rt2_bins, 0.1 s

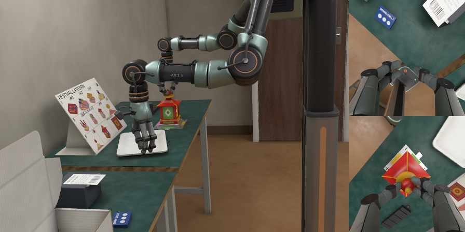R 558 -400 176, 2 3 -100, 66 75 4, 18, tips 0 -18 145, 12 16 146, -12 17 146. L 457 401 173, 0 0 -100, 68 -74 0, 26, tips 0 22 146, 12 -20 146, -12 -20 146. Base. Camera 93 1531 583, 22 -94 -26, -98 -20 -7

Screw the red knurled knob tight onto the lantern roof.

0 128 129 129 129 127 85 248 128 130 127 128 126 127 128 127 127 128 128 128 128 128 128 202 128 128 128 128 128 128 128 128 128 128 128 128
